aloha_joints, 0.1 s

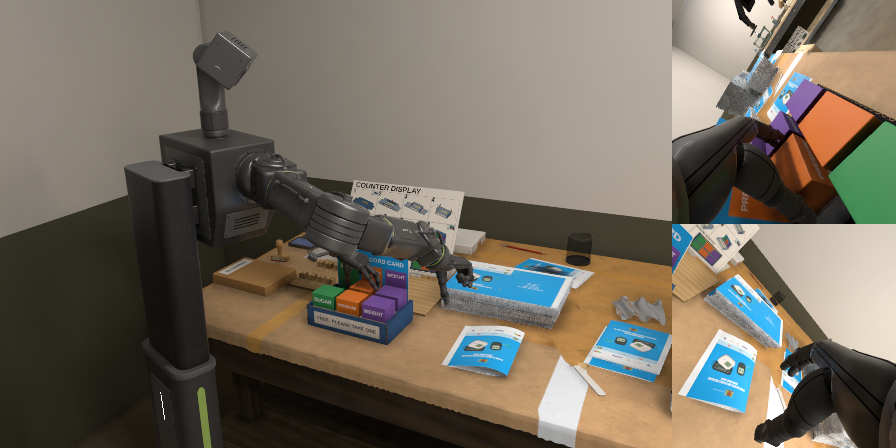R joints 85 108 -112 124 36 -28 40, 393 -459 1039, 19 -16 -97, 98 9 17, 67, tips 13 -1 104, 20 79 105, 5 79 105, -8 34 55, -18 32 50. L joints 66 24 -109 100 19 -31 42, 440 -63 907, 24 -8 -97, -33 93 -15, 81, tips 12 7 104, 20 -90 104, 5 -90 105, -8 -34 53, -18 -34 48. Torso joints 858. Base. Camera -641 -1327 1672, 59 74 -33, 78 -63 -3
[1.153, 0.411, -1.907, 1.746, 0.332, -0.541, 0.739, 1.00, 0.012, 0.007, 0.104, 0.020, -0.090, 0.104, 0.005, -0.090, 0.105, -0.008, -0.034, 0.053, -0.018, -0.034, 0.048, 1.489, 1.881, -1.946, 2.168, 0.624, -0.496, 0.700, 0.83, 0.013, -0.001, 0.104, 0.020, 0.079, 0.105, 0.005, 0.079, 0.105, -0.008, 0.034, 0.055, -0.018, 0.032, 0.050, 0.858, 0.000, 0.000, 0.000]

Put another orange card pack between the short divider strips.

[1.266, 0.436, -1.906, 1.862, 0.433, -0.603, 0.735, 1.00, 0.013, 0.006, 0.104, 0.020, -0.091, 0.104, 0.005, -0.089, 0.105, -0.008, -0.034, 0.055, -0.018, -0.033, 0.048, 1.489, 1.882, -1.948, 2.168, 0.622, -0.495, 0.701, 0.83, 0.013, 0.000, 0.104, 0.020, 0.079, 0.105, 0.005, 0.079, 0.105, -0.008, 0.034, 0.055, -0.018, 0.032, 0.050, 0.859, 0.000, 0.000, 0.000]
